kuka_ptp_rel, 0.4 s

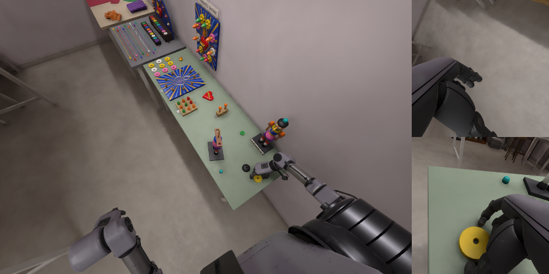R joints -26 37 85 83 -63 -77, 164 -385 7, -27 14 -95, 55 84 -3, 40, tips 16 9 117, 24 84 118, 5 43 74, -11 40 66, -27 38 59. L joints -15 3 140 -10 -108 -12, 276 328 274, -34 28 -90, -93 1 36, 96, tips 15 12 123, 26 -105 124, 5 -106 125, -16 -106 122, -40 -102 103. Torso joints 625. Base. Head -28 66. Camera 213 -28 935, 36 -19 -91, -47 -88 0

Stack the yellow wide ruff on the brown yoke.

R: PTP_REL {A1 0.99, A2 -1.24, A3 -1.84, A4 -0.95, A5 -0.61, A6 -1.52}
R: GRIP(27.7)
R: SET_thumb({thumb_x 0.3, thumb_y 7.1, thumb_z -6.9})
R: SET_index({index_x -0.3, index_y -7.2, index_z -6.1})
